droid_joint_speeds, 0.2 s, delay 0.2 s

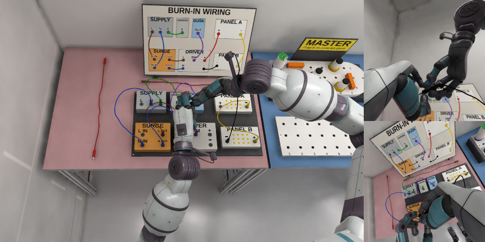R joints 84 50 -67 113 83 -74 123, 649 -54 319, -9 83 -54, 54 -42 -73, 0, tips 21 46 153, 34 65 155, 9 68 154. L joints 23 12 -30 126 -28 -39 62, 661 -30 305, 80 -44 -41, -54 -22 -81, 11, tips 24 -36 133, 26 -80 135, 9 -54 93. Torso joints 552. Base. Camera 216 198 1201, 38 -18 -91, -28 -96 7

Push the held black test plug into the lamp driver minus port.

[0.02, 0.13, -0.02, 0.07, -0.03, -0.04, -0.39, 1.00, 0.000, 0.000, 0.000, 0.000, 0.000, 0.000, 0.000, 0.000, 0.000, -0.18, 0.20, 0.21, 0.21, 0.17, -0.36, 0.01, 0.91, 0.000, 0.000, 0.000, 0.000, 0.000, 0.000, 0.000, 0.000, 0.000, 0.003, 0.000, 0.000, 0.00]
